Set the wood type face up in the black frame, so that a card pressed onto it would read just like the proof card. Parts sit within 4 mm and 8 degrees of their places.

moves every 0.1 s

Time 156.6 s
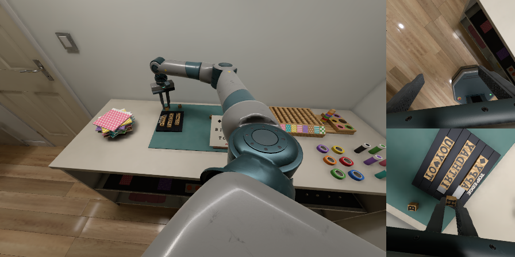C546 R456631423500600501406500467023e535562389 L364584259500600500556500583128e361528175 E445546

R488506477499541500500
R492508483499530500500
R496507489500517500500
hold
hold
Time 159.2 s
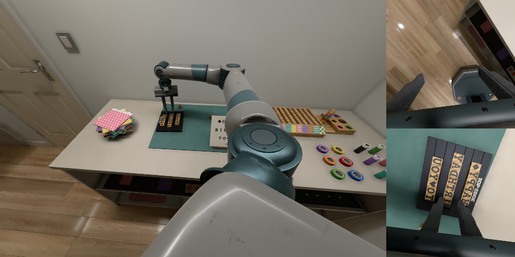C546 R466633417500600501401500487032e547562388 L364585259500600500556500583128e362529175 E445546

R582497498499475500500
R584498498499474500500
R585498498499474500500
R585499497500474499500
R584499498500474499500
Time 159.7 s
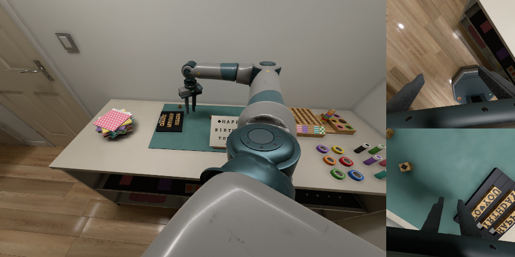C546 R501633417500600500412500452032e577557379 L364585259500600500556500583128e361529175 E445546

R579500498500475499500
R572502498500478500500
R557505498499483500500e535490478
R541507498500487500500e524496484
R523505499
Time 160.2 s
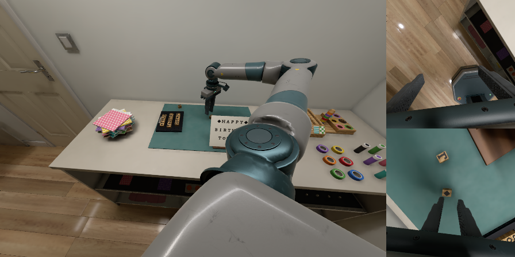C546 R528635417500600500431500428032e597551368 L363585259500600500556500583128e361529175 E445546

hold
hold
hold
hold
R500508499
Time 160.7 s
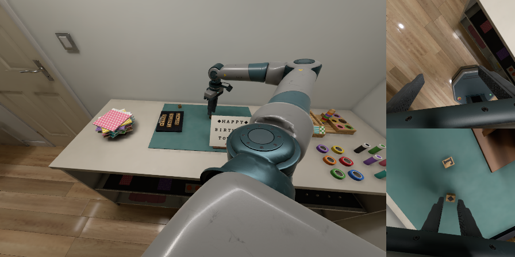C546 R531636417500600500433500426032e599551367 L363585259500600500556500583128e361529175 E445546

R500516499
R500520499
R500518499
R500511499500500500500
R500504499500500500487
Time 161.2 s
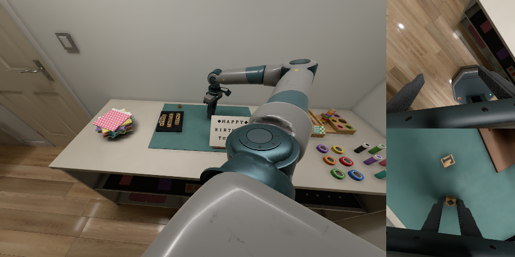C546 R531643417500600500433500426032e597551368 L363585259500600500556500583128e361529175 E445546

hold
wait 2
R501497499500500500494
R501486499
R499474499500501500500
R488468499500504500500
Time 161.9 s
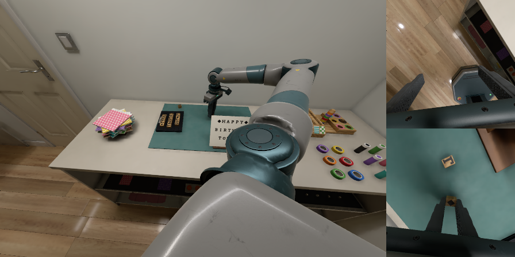C546 R531640417500600500433500426023e598551367 L363585259500600500556500583128e361529175 E445546

R475470500500508500500
R454478502500513500500
R438487504500519500500
R425494505500523500500
R420497505500525500500
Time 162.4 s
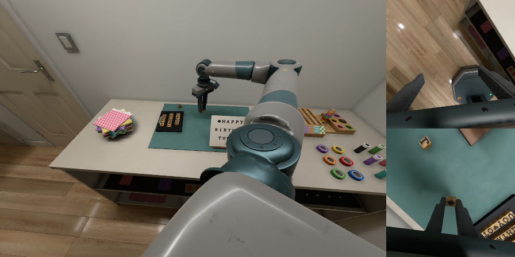C546 R512631418500600500419500441023e585554375 L363585259500600500556500583128e361529175 E445546

R417498505501525500500
R416498504501526500500e426513528
R416498504501526500500e423509524
R416498505501526500500
R421500505501524500500
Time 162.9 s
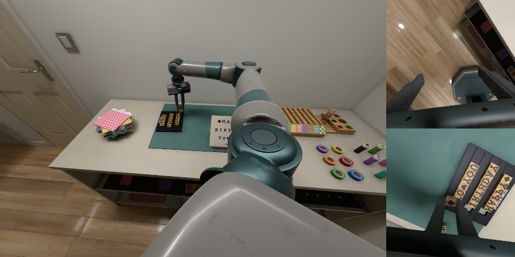C546 R477631421500600499403500476023e555560386 L363585259500600500556500583128e361529175 E445546

R429502504501522500500
R444506502501518501500
R460508501501513501500
R478507500
hold
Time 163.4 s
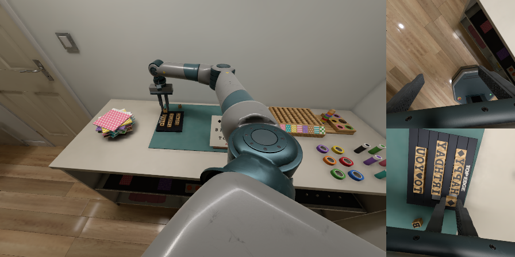C546 R455634422500600500400500500023e533563388 L364585259500600500556500583128e362528175 E445546

hold
hold
hold
R500507499
R500514498
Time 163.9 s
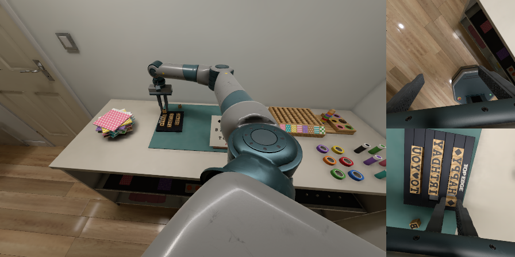C546 R454636422500600500400500500023e532563388 L364585259500600500556500583128e361528175 E445546

R500517498
R501514498
R501510499
R501508499
R500505499
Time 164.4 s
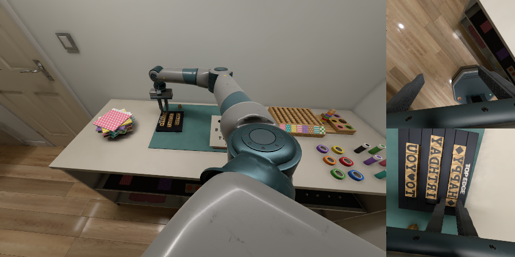C546 R454642422500600500400500500023e532566388 L364585259500600500556500583128e361529175 E445546

R500502499
hold
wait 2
R500499499500501500510
R500499499500501500509
hold
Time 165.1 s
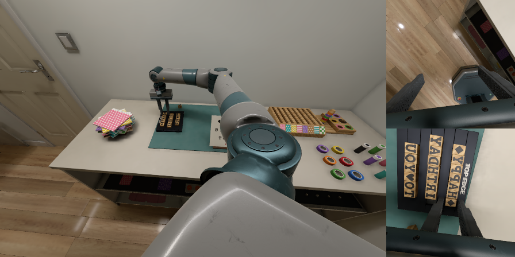C546 R454642422500600500400500501033e532566388 L364585259500600500556500583128e361529175 E445546

hold
R501496499
R501487499
R501478499500498500500
R502475501500491500500
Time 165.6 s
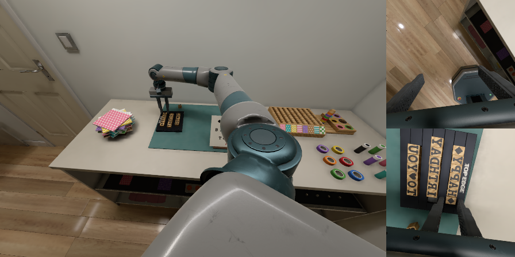C546 R454638422500600500400500500032e532565388 L364585259500600500556500583128e361529175 E445546

R505478503500481500500
R508485507500466500500
R511490510500454500500
R513495512500444500500
R514497513500439500500
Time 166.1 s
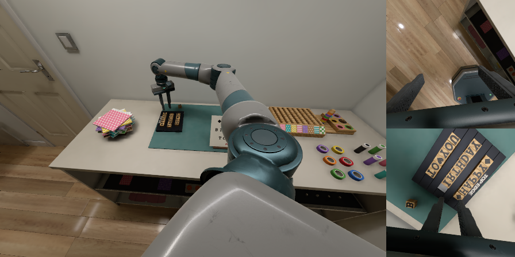C546 R458633426500600500416500445032e534563388 L364585259500600500556500583128e361529175 E445546

R514498514500436500500
R514498514500436500500e502496500
R515498514501435500500e502494501
R515498514501435500500e503497500
R515498514500435500500e501498500
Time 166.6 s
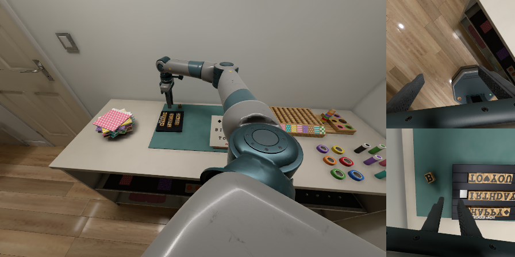C546 R463633432500600500486500401032e537561389 L364585259500600500556500583128e361528175 E445546

R515499514500436500500
R515499514500436500500
R515499514500435500500
R515498514500435500500
R515498514500435500500
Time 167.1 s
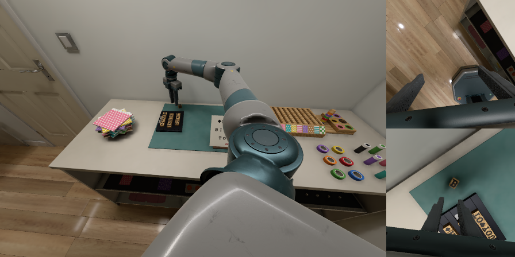C546 R469633438500600500572500430032e538561388 L364585259500600500556500583128e361528175 E445546

R514498514501436500500
R514499514501436500500
R513500513501440500500
R512502512500445499500
R510505509500456499500
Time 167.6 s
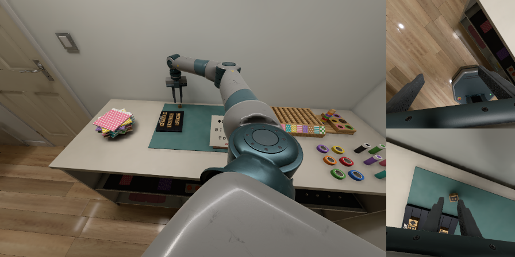C546 R475633445500600500598500520032e539561388 L364585259500600500556500583128e361528175 E445546

R507507506501468500500
R504505503501482500500
R502502500
hold
hold
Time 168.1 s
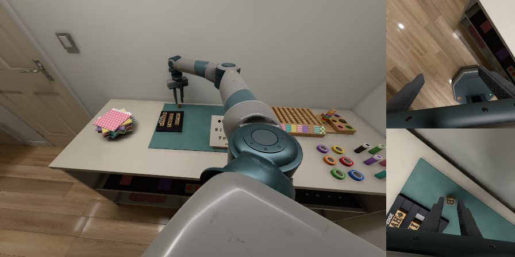C546 R476636447500600500591500541032e539562388 L364585259500600500556500583128e361528175 E445546

R501498499500500500500
hold
hold
hold
R499507498
R499515498500499500500
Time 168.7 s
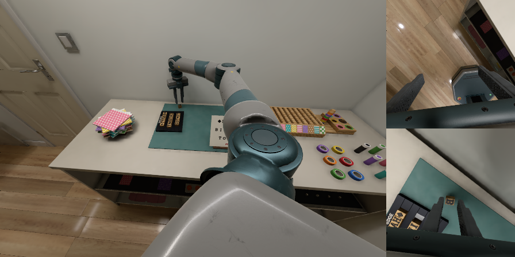C546 R476636447500600500591500541032e539562388 L364585259500600500556500583128e361528175 E445546

R500520498
R501517499
R501510499
R501504498501500500487
hold
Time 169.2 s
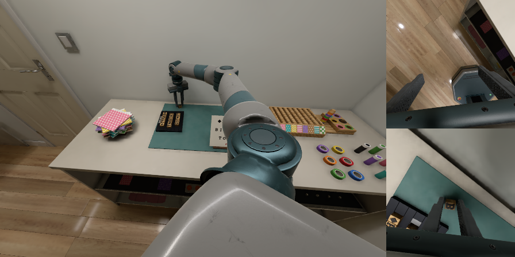C546 R476643446500600500591500542027e538565388 L364585259500600500556500583128e361528174 E445546

hold
hold
R500496499
R500486499500500500494
R499474498500501500500
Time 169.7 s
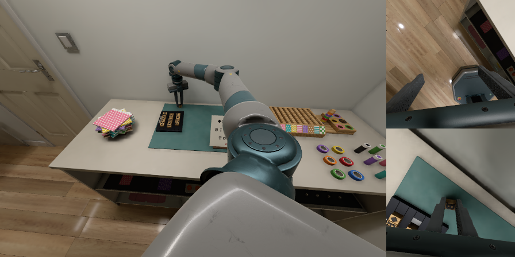C546 R476641446500600500591500542023e538564388 L364585259500600500556500583128e361528174 E445546

R496468491500504500500
R492469483500509500500
R486478471500516500500e505491500
R481486462499522500500e503494500
R479495456499524500500e502498500
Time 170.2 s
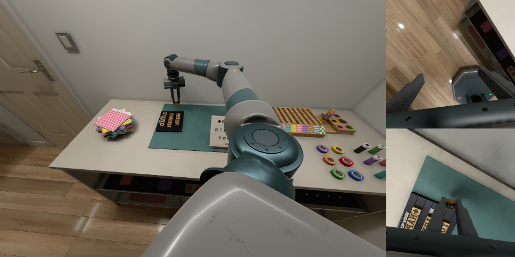C546 R471631437500600501597499523023e541560388 L364585259500600500556500583128e361529175 E445546

R479500456499524500500e500500500
R483506464499520500500
R487508473499515501500
R493507484
hold
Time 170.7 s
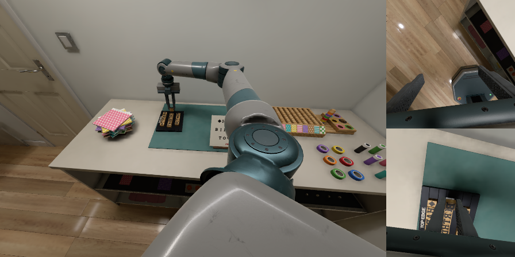C546 R465634425500600500600500500023e542560388 L364584259500600500556500583128e361528175 E445546

R499501497500501500500
hold
hold
hold
R501495498
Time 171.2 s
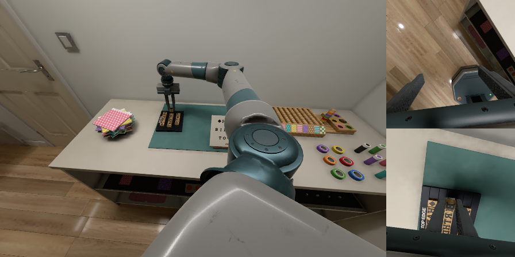C546 R465634425500600500600500499023e542560388 L364584259500600500556500583128e361528175 E445546

R501493497
R501495497
R500500497
R500502497
hold
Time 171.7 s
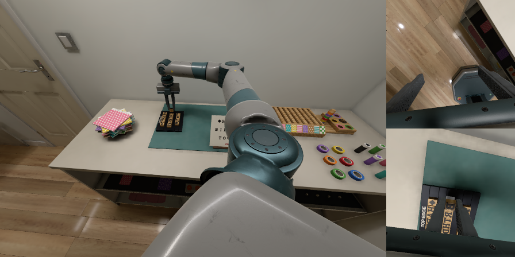C546 R465634424500600500600500499023e542560388 L364584259500600500556500583128e361528175 E445546

R500500498
hold
hold
R500507498
R501514498
R501517497
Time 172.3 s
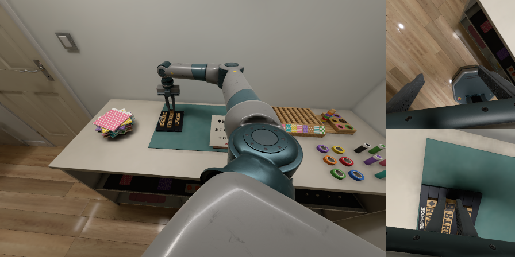C546 R465637424500600500600500499023e542561388 L364584259500600500556500583128e361528175 E445546

R501514498
R500510498
R500508499
R500505499
hold
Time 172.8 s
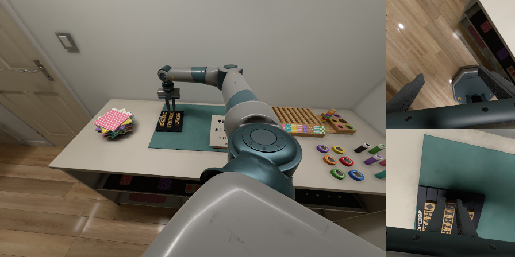C546 R465641424500600500600500499023e542563388 L364584259500600500556500583128e361528175 E445546

hold
R501500499500500500510
R501500499500500500509
hold
R500498499
R500496499
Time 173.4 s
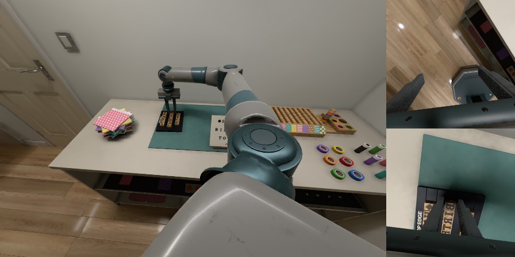C546 R465642424500600500600500499032e542563388 L364584259500600500556500583128e361528175 E445546

R500486499
R500477497
R500470490
R500469479500500500540
R498464465500500500540
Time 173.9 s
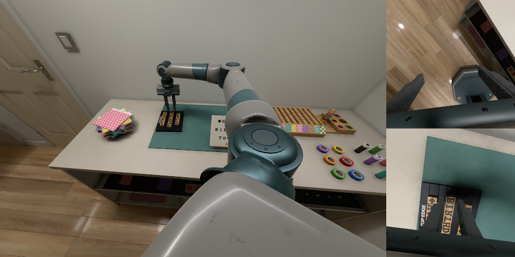C546 R465634421500600500600500499037e544561388 L364584259500600500556500583128e361528175 E445546

R497458453500501500540
R498451443500500500540
R498447439500500500540
R498447440500500500521
R498451445e496484501
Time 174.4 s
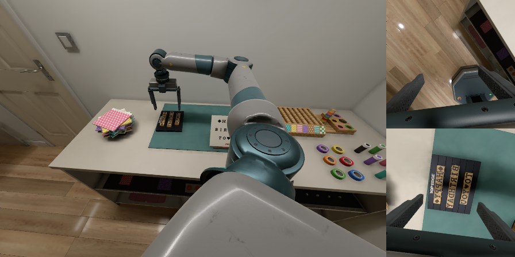C546 R464614400499600501600501499128e549555388 L364584259500600500556500583128e361528175 E445546

R498461456e493485500
R499472468
R500485481
hold
hold
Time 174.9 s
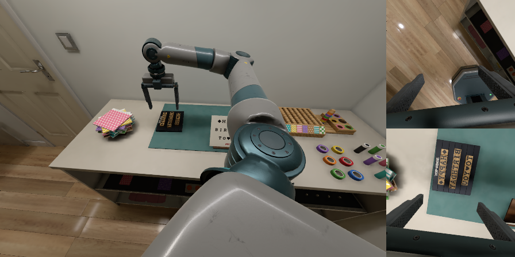C546 R464604387500600501600500499128e548551388 L364585259500600500556500583128e361529175 E445546

hold
hold
hold
hold
hold
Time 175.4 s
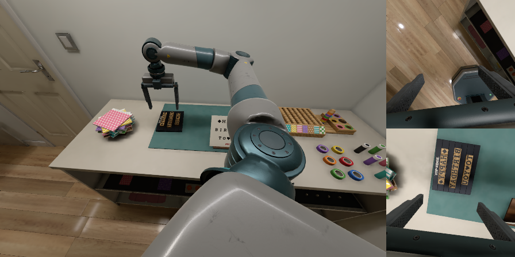C546 R464604387500600501600500499128e548551388 L364585259500600500556500583128e361529175 E445546

hold
hold
hold
hold
hold
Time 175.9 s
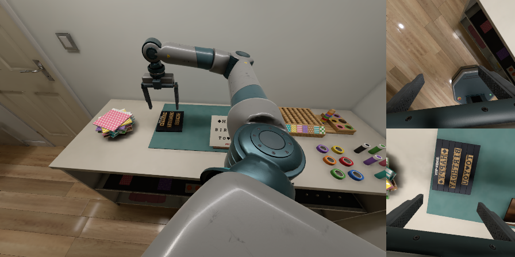C546 R464604387500600500600500499128e548551388 L364585259500600500556500583128e361529175 E445546

done
